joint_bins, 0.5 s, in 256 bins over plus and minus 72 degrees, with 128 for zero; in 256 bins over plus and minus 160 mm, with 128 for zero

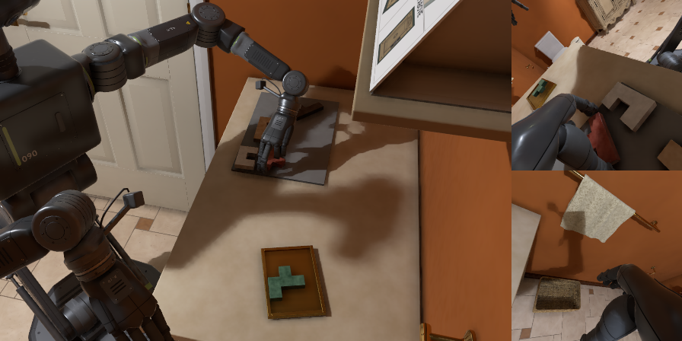R joints 90 29 -63 85 -124 91 -133, 598 -138 258, 0 0 -100, 100 0 0, 96, tips 15 -12 123, 21 106 124, 4 106 125, -13 107 122, -28 104 102. L joints 88 89 -106 81 133 -72 -100, 331 505 27, 0 -2 -100, -21 98 -2, 95, tips 15 8 124, 23 -102 126, 6 -102 126, -10 -40 66, -22 -39 59. Torso joints 293. Base. Camera 984 -307 970, -48 54 -69, 75 66 0

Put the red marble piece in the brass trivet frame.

128 128 128 128 128 128 128 255 128 128 128 128 128 128 128 128 128 128 128 128 128 128 128 128 128 128 128 128 128 128 222 128 123 128 128 132 128 128 133 128 128 128 128 128 128 128 128 128 128 128
